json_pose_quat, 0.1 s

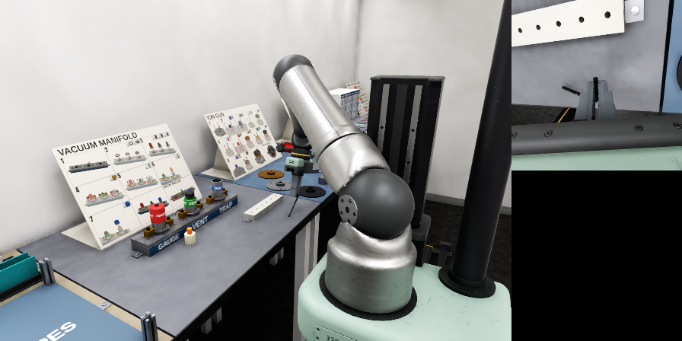R -412 -357 50, 27 -2 -96, -96 6 -27, 4. Base. Camera 582 109 494, -81 -50 -31, -53 85 -1
{"arm": {"position": [-0.412, -0.357, 0.050], "rotation": [0.093, -0.678, 0.722, -0.100], "gripper": 0.004}, "base": [0.000, 0.000, 0.000]}

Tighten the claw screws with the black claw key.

{"arm": {"position": [-0.424, -0.355, 0.023], "rotation": [0.025, -0.689, 0.724, -0.027], "gripper": 0.000}}
